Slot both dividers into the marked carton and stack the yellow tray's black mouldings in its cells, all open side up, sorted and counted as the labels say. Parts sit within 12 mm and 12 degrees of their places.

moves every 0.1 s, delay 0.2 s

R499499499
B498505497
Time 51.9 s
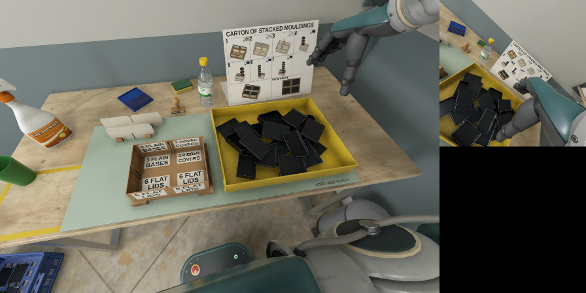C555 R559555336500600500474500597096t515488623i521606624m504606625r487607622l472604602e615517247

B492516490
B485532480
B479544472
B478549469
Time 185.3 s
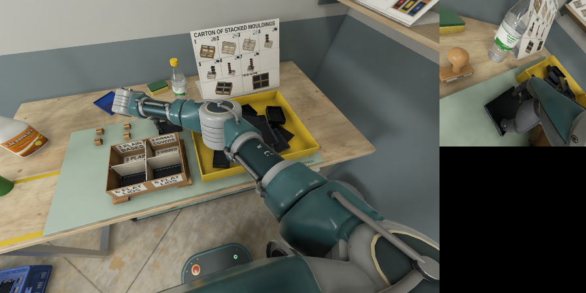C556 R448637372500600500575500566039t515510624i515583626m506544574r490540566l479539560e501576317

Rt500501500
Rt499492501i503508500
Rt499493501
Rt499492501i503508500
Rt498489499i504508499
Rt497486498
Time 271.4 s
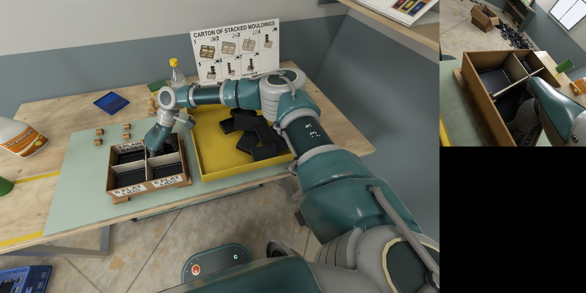C556 R450636333502600496428498430051t514501625i514589625m506544574r490540566l479539560e536565329

R499494499t502529496i502475497m500500497r500500497l500500497
R500488499t502536492i503467492l501500497
R500476499t500493500i500507500m500500501r500500501l500500501
R500463499501500500500l500500502
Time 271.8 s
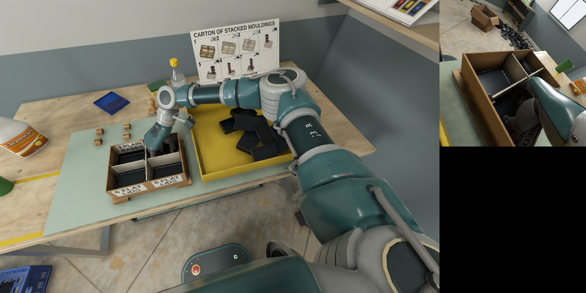C556 R450634333502600496428498430009t516530622i517563623m506544571r491540564l479539557e536563329

R502453499502501501500i498524504e511473502
R508449498504501503500m500500501l500500501
R521458497505501503500
R538474496506500503500e547481495
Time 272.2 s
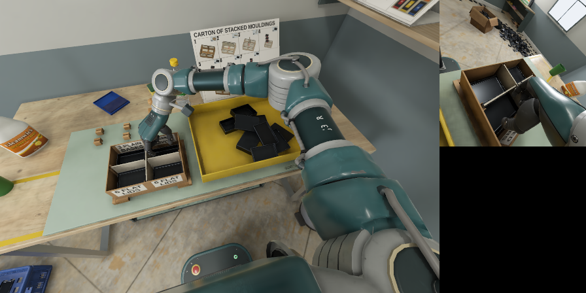C556 R451616333500600499428499431038t515511624i515583625m506544574r491540566l479539559e542553329

R551490496505500503500e556490491
R555496496505500503500e558494487
R556500495504501503500e559499482
R555500495504501503500e557500478
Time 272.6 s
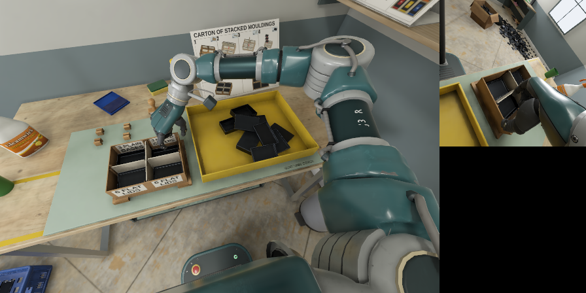C556 R469610332495600507427501431039t515510624i515583626m506544574r491540566l479539560e562548326

R556500495505500502500e555501474
R556499495505500502500e553504470
R556500495504500502500e553506465
R556500495504500502500e550504461
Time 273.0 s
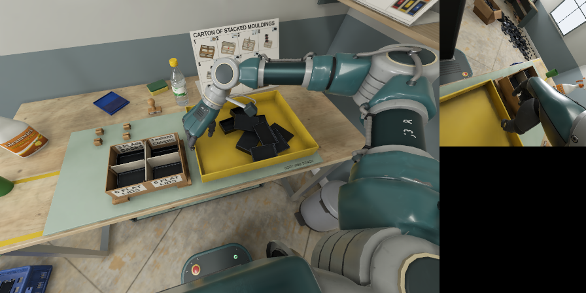C556 R494610330490598515427503432039t515510624i515583626m506544574r491540566l479539560e585549316

R556500495505500502500e547505457
R555499495505501503500e543505454
R556500495504501503500
R556500495504500502500
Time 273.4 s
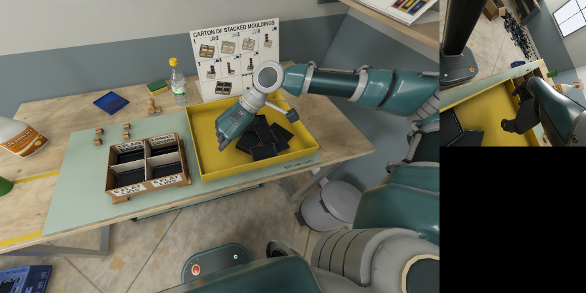C556 R517610329486597522426504433039t515510624i515583626m506544574r491540566l479539560e604550298

R555502495504500502500
R553503495504500502500
R544511496504500502500
R529523497503500501500
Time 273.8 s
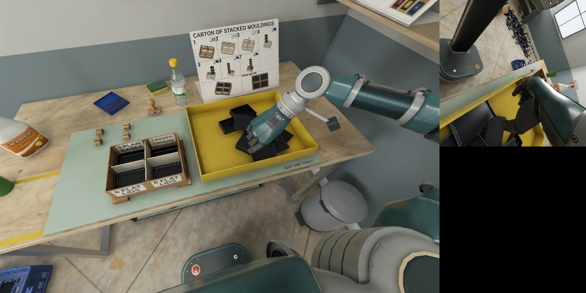C555 R536611328482595527426505433039t515510624i515583626m506544574r491540566l479539560e616553278

R514525498502500501500
R505515499
hold
hold
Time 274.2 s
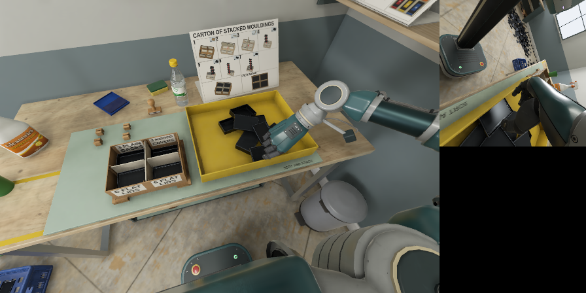C556 R544618327480593530425506434039t515510624i515583626m506544574r491540566l479539560e619554272

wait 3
R499499498
hold
hold
R499499499
hold
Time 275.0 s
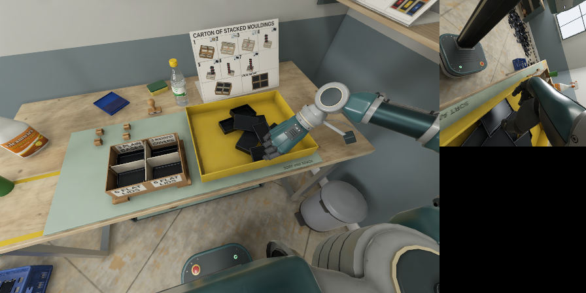C555 R544618327481593530425506434039t515510624i515583626m506544574r491540566l479539560e619554272

hold
R500497507497512503500
R501494515494524507500
R503495519492531509500
R503497520492532510500
R503499520492532509500
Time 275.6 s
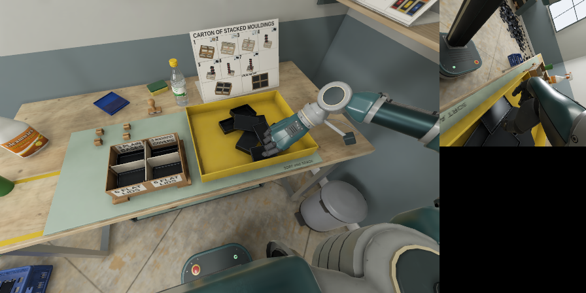C555 R545617332481594528411496455039t515510624i515583625m506544574r491540566l479539560e619554270

R503500520492532509500
R502499519492532509500
R503499519493532508500
R502499519493532508500
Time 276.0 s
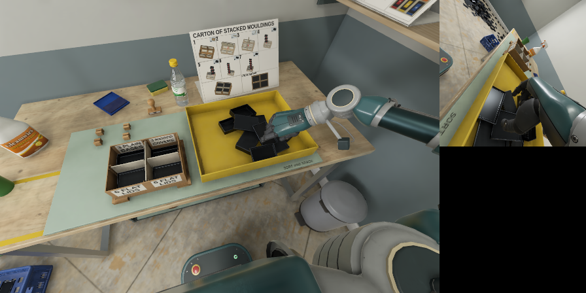C555 R546617340481595525402482494039t515510624i515583625m506544574r491540566l479539560e620554267

R502499520493532508500
R502499519492532508500
R502499518493530507500
R500499511495520504500
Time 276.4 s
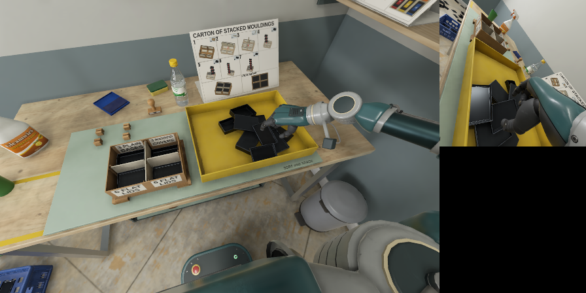C555 R547617348481596523412473539039t515510624i515583626m506544574r491540566l479539560e621554265

R499499504
hold
hold
hold
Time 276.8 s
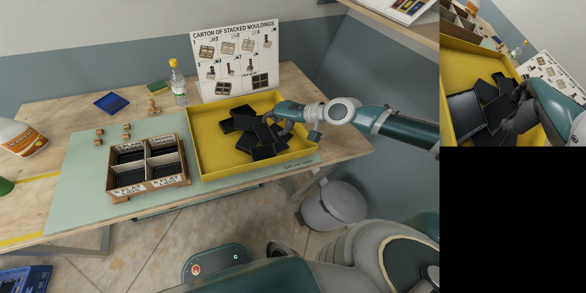C555 R548617352481596521425472560039t515510624i515583625m506544574r491540566l479539560e620554266

hold
hold
R498499498
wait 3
R496511501
R494522504501500500500
